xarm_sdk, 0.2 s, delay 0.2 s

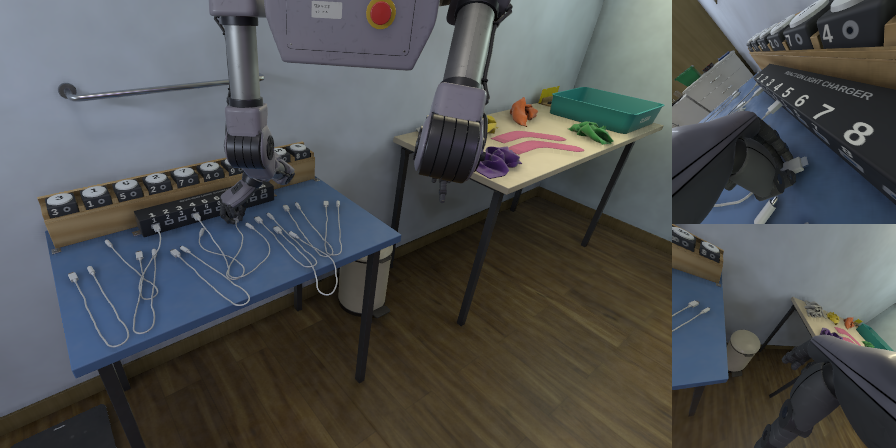R 190 -250 205, 0 0 -100, 100 0 0, 96, tips 15 -12 123, 26 105 124, 5 106 125, -16 106 122, -40 102 103. L 231 358 15, 5 0 -100, 53 -85 3, 10, tips 15 -36 124, 22 -62 126, 5 -59 125, -12 -41 58, -27 -39 53. Base. Camera -812 -66 695, 84 8 -54, 12 -99 4
right.set_servo_cartesian([190.4, -249.8, 204.9, 180.0, 0.0, 90.0])
right.set_gripper_position(850)
right.move_thumb(15.0, -12.0, 123.1)
right.move_index(25.9, 105.4, 124.4)
right.move_middle(5.0, 106.3, 125.3)
right.move_ring(-16.1, 106.2, 121.7)
right.move_little(-39.7, 102.0, 103.2)
left.set_servo_cartesian([230.9, 357.5, 15.2, 178.3, -2.6, 31.8])
left.set_gripper_position(84)
left.move_thumb(14.8, -36.0, 123.7)
left.move_index(21.7, -61.5, 125.7)
left.move_middle(5.0, -59.5, 124.6)
left.move_ring(-11.6, -41.4, 58.0)
left.move_little(-27.4, -38.8, 52.9)
base.move(0.0, 0.0, 0.0)

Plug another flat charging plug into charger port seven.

right.set_servo_cartesian([190.1, -250.2, 204.8, 180.0, 0.0, 90.0])
left.set_servo_cartesian([230.4, 356.8, 14.3, 178.2, -2.5, 31.8])
left.set_gripper_position(245)
left.move_thumb(15.3, -26.3, 124.7)
left.move_index(22.0, -68.8, 124.9)
left.move_middle(5.0, -69.1, 125.4)
left.move_ring(-11.5, -39.6, 65.7)
left.move_little(-27.2, -37.9, 59.8)
base.move(0.2, 0.1, 0.0)
